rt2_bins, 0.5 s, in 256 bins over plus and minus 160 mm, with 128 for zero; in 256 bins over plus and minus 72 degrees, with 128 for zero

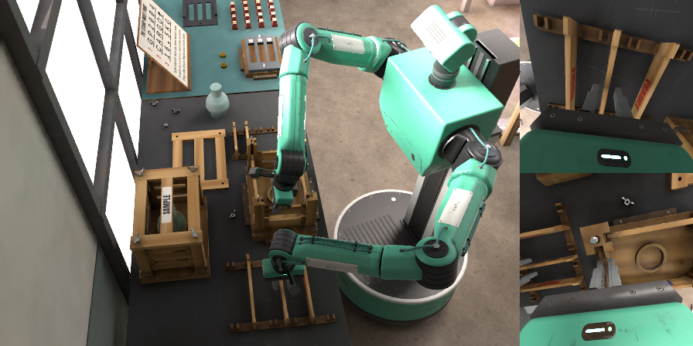R 620 78 140, 19 -6 -98, -27 -96 0, 8. L 682 291 68, 1 0 -100, 97 -25 1, 30. Base. Camera 980 956 1472, -21 -60 -77, -93 36 -2

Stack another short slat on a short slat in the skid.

0 128 128 116 128 128 128 255 128 128 108 128 128 128 186 128 128 128
